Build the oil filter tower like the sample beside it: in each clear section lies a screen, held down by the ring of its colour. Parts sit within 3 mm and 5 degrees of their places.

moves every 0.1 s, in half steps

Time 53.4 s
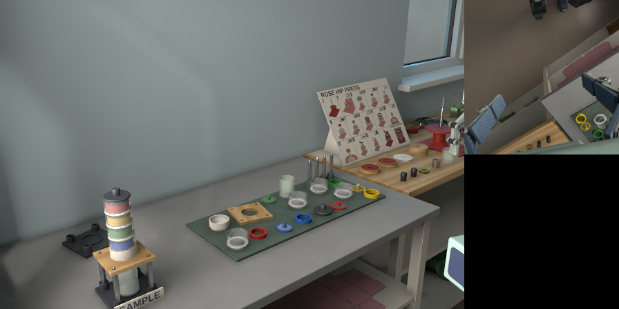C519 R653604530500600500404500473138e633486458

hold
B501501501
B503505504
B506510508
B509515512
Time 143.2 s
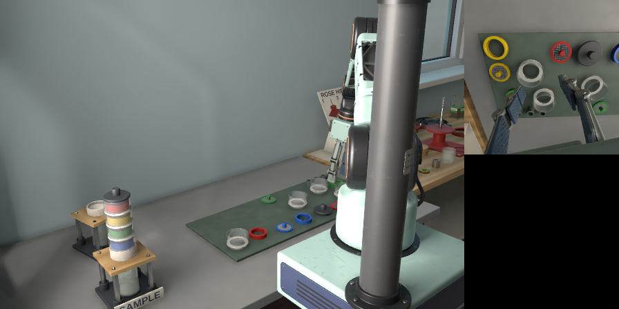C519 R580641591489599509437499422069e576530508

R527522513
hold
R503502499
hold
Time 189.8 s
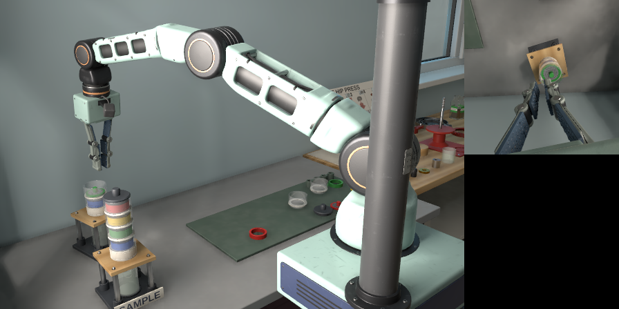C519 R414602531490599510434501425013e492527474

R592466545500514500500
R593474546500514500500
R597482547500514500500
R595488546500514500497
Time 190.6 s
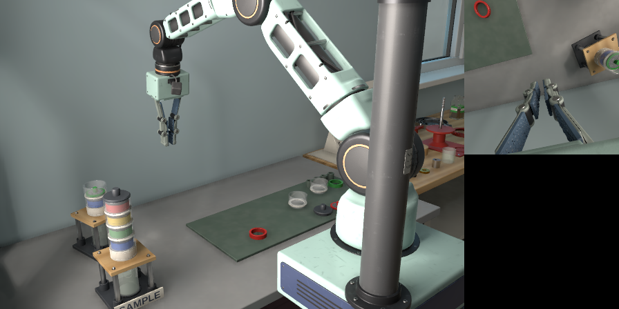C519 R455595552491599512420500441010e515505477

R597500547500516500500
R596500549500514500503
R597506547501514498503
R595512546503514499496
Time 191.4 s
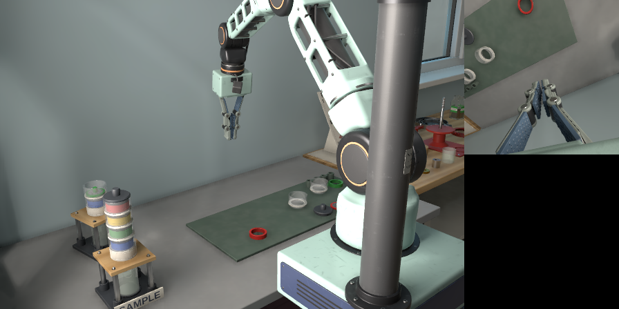C519 R497600573493599515409500460005e531502484

R592536545502514501500
R590540544503514499495
R588544543503514499500
R585548544502512501500
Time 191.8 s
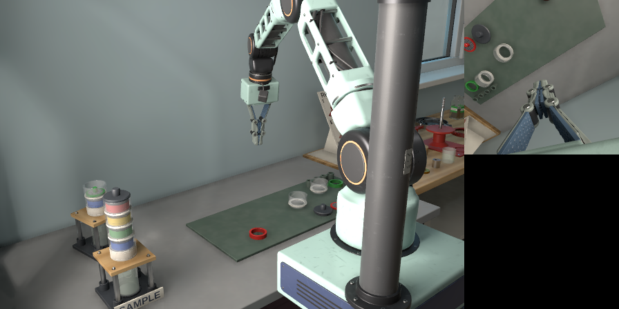C519 R517609582495599516405500470000e537507491

R584550541500512500500
R584548541501514498500
R584550541503514499500
R584550541502512501500
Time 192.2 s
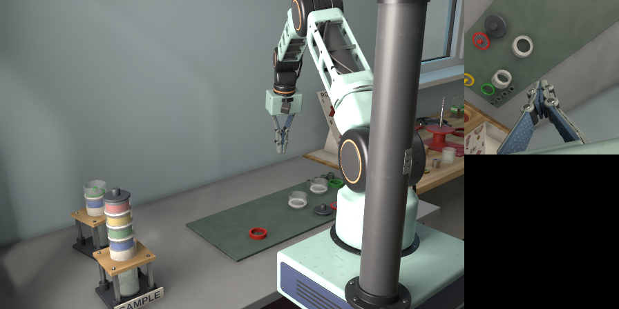C519 R536619592497599517402500479000e544514500

R586550542502512501500
R585548544503512499500
R584548543503514499500
R586550542502514501500
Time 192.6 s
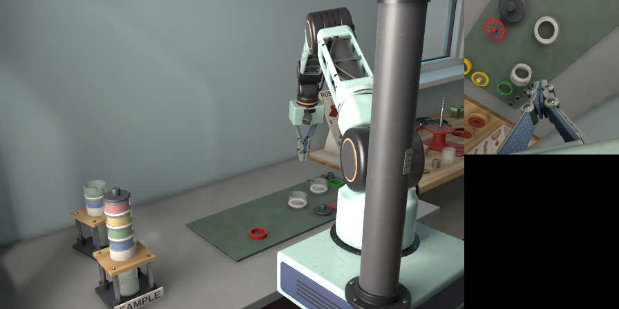C519 R554630601498598518401500489000e552526508

R586550542502512501500
R586550542503512499500
R584548543503512499500
R581548540503512499500
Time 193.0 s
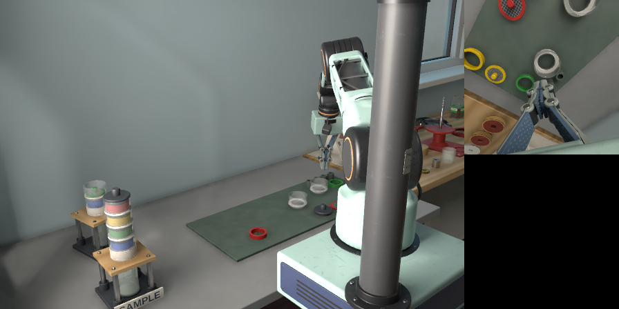C519 R573641610499598518400500498000e562543515

R557546529503510499500
R532540517
R511522510
R503508503
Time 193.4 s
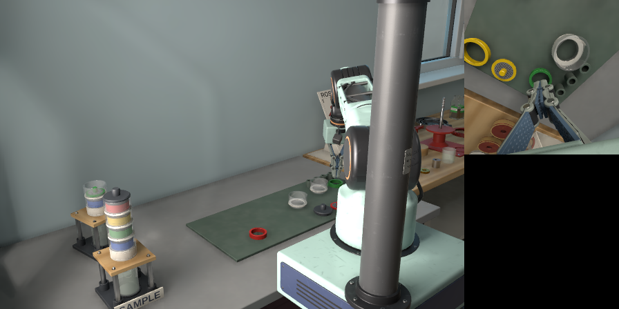C519 R582650614500598519400500502000e568557517

hold
hold
hold
hold
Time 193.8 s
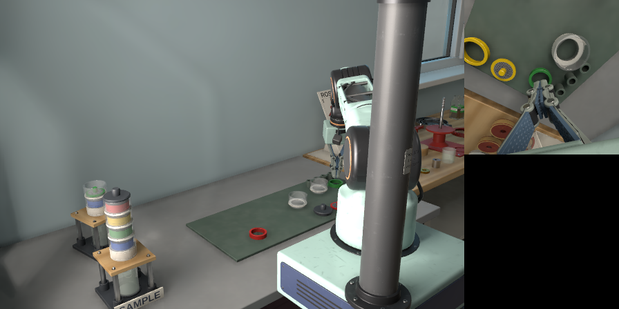C519 R582650614501598519400500502000e567557517

R502514501
R502528501
R502536501
R502530501
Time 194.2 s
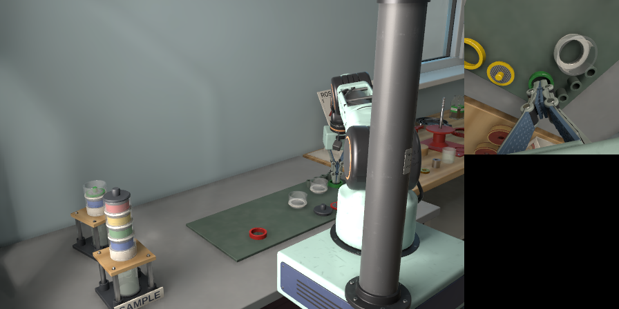C519 R582655615501598519400500502000e568561518

R500516500
R500506500500502500517
hold
R500502500500500500500
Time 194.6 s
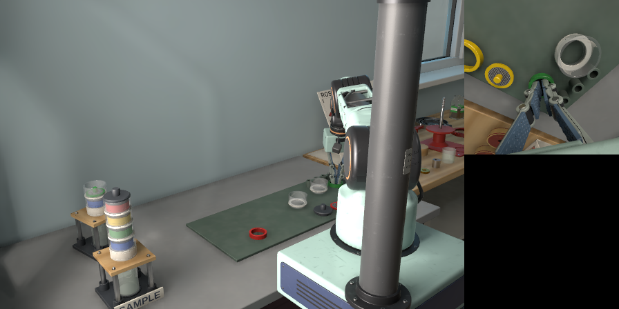C519 R582656615501598519400500503013e568563518

hold
hold
hold
R496476498
R491448496500498500500
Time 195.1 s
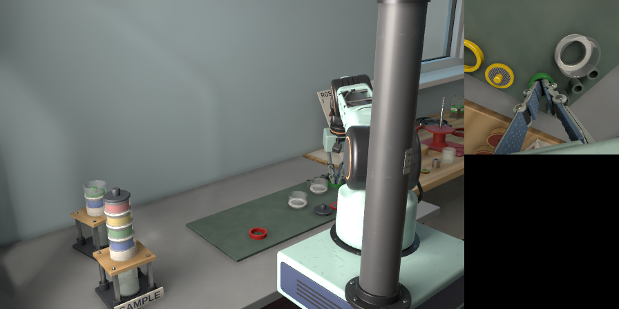C519 R582655614501598519400500503015e568561518

R469424486500494500500
R447420471500492500500
R430420465500490500500
R427424462498490499500e451408468
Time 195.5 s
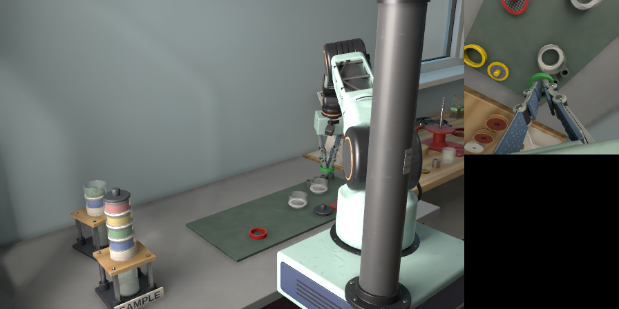C519 R572638609499598520400500497015e561539514

R427428462498490499500
R425428463497488501500
R423430462497488501500
R421436461498488499500
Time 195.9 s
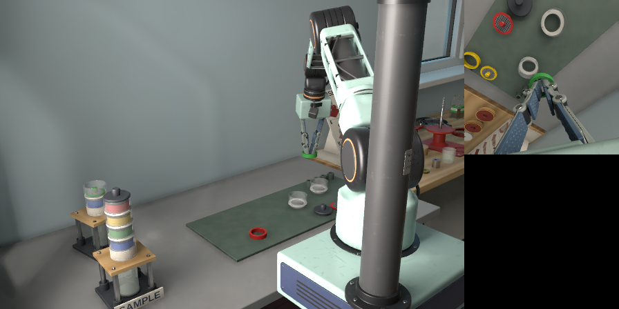C519 R555623601498598519401500489015e552522506

R416440459500488500500
R414446458499488502500
R412456457497486501500
R407464454498486499500
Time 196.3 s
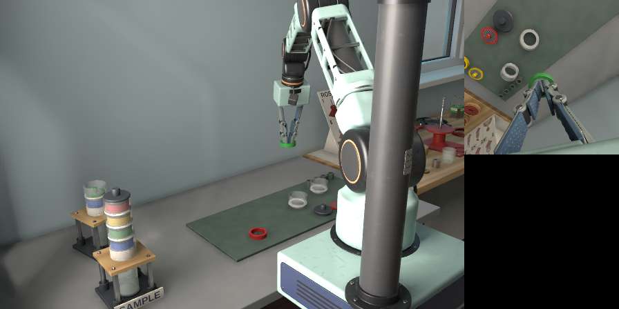C519 R536611592496598519402500479015e544510496

R405472454498486499500
R404478451499486502500
R404488451499486502500
R399494451500484500500
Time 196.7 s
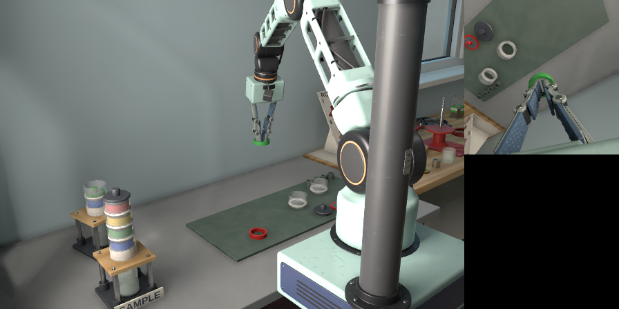C519 R515606581494598519405500469015e537504488

R401500452498484499500
R399500451498484499500
R401500452500486500500
R401500452500486500500
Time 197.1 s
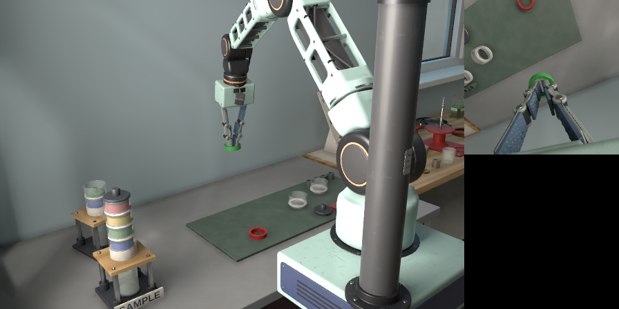C519 R493606571492598518409501458015e529502483

R401500452499486502500
R399500451499484502500
R401500452500484500500
R401500452500486500500
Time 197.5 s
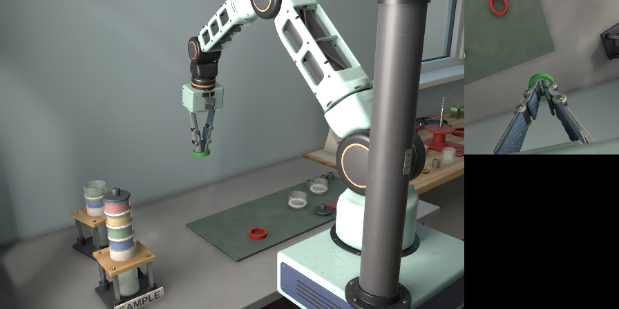C519 R471606560490598517415500448015e521503479

R401502452500486500500
R403500453500484500500
R402500450499484502500
R400500449499486502500
